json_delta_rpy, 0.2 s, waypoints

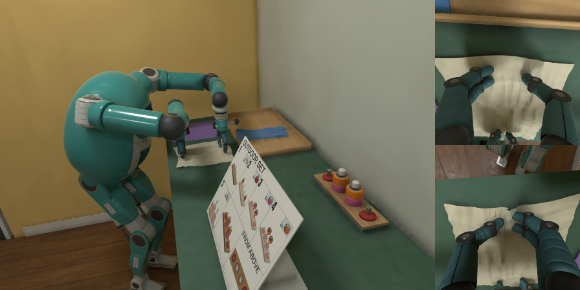R 288 33 17, -1 1 -100, -43 90 2, 11, tips 0 -14 144, 12 14 146, -12 14 146. L 466 118 23, 0 0 -100, 43 -90 0, 47, tips 0 33 145, 12 -31 146, -12 -31 147. Base. Camera 827 -1144 667, -27 86 -43, 96 25 -9

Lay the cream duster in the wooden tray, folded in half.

{"right": {"position": {"x": 0.2, "y": -0.3, "z": -1.3}, "grip": 0.12, "thumb": {"thumb_x": 0.0, "thumb_y": -2.4, "thumb_z": 0.6}, "index": {"index_x": 0.0, "index_y": 1.3, "index_z": 0.5}, "middle": {"middle_x": 0.0, "middle_y": 0.4, "middle_z": 0.2}}, "left": {"position": {"x": 0.2, "y": -0.1, "z": -0.1}, "grip": 0.40, "thumb": {"thumb_x": 0.0, "thumb_y": 1.2, "thumb_z": -0.2}, "index": {"index_x": 0.0, "index_y": -1.6, "index_z": -0.1}, "middle": {"middle_x": 0.0, "middle_y": -1.6, "middle_z": -0.1}}, "base": {"forward": 0.3, "left": 0.0, "turn_left": 0.0}}
